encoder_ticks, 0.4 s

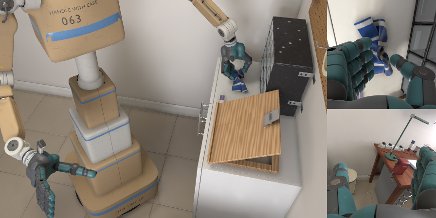R joints -9 20 85 126 -29 -37, 543 -292 973, 91 40 -8, 40 -87 29, 156, tips 0 -96 181, 43 93 184, 14 93 184, -14 93 184, -43 93 184. L joints -21 60 87 43 -57 -133, 280 706 877, 16 30 -94, 64 69 33, 39, tips 0 34 180, 43 -31 184, 14 -31 184, -14 -31 184, -43 -31 184. Torso joints 689. Camera 1192 -310 1920, -60 36 -71, 53 85 -1
1941,2277,3018,3479,1720,1632,156,0,-96,181,43,93,184,14,93,184,-14,93,184,-43,93,184,1804,2733,3036,2542,1398,539,39,0,34,180,43,-31,184,14,-31,184,-14,-31,184,-43,-31,184,689

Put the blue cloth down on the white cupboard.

1941,2277,3018,3478,1720,1633,156,0,-96,181,43,93,184,14,93,184,-14,93,184,-43,93,184,1755,2843,3110,2619,1397,603,40,0,35,180,43,-31,184,14,-32,184,-14,-32,184,-43,-32,184,689
